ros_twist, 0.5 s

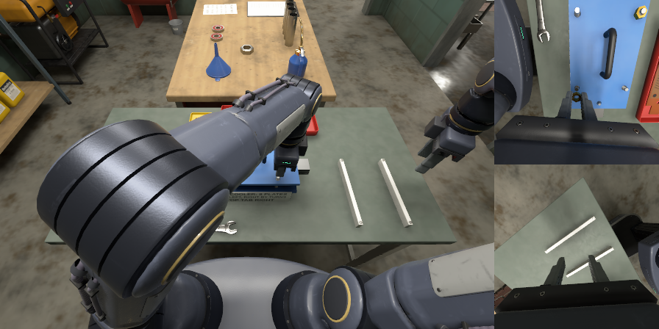R 361 -429 1015, 0 0 -100, -87 50 0, 45. L 361 -86 978, 1 0 -100, 100 -8 1, 16. Base. Head 0 55. Camera 44 -2 1453, 57 0 -82, 0 -100 0

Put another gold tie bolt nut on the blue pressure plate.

right_twist: {linear: {x: 0.000, y: 0.000, z: 0.000}, angular: {x: 0.00, y: 0.00, z: 0.00}}
right_gripper: {position: 0.045}
left_twist: {linear: {x: 0.000, y: 0.000, z: -0.029}, angular: {x: 0.00, y: 0.00, z: 0.00}}
left_gripper: {position: 0.000}
cmd_vel: {linear: {x: 0.000, y: 0.000}, angular: {z: 0.000}}
head: {pan: 0.00, tilt: 0.00}
